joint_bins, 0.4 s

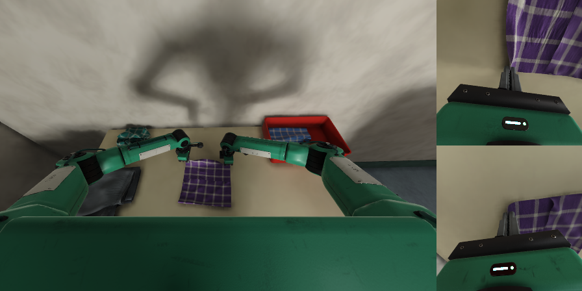R joints 54 19 -90 80 -123 73 154, 550 -51 44, 1 0 -100, -100 -3 -1, 3. L joints 50 33 -82 82 59 -72 -43, 568 183 42, -1 0 -100, -100 9 1, 3. Torso joints 836. Base. Head 0 54. Camera 129 1 816, 58 0 -82, 0 -100 0

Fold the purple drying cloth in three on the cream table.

132 114 129 106 134 126 107 4 129 130 132 120 131 129 128 3 128 111 139 118 128 128
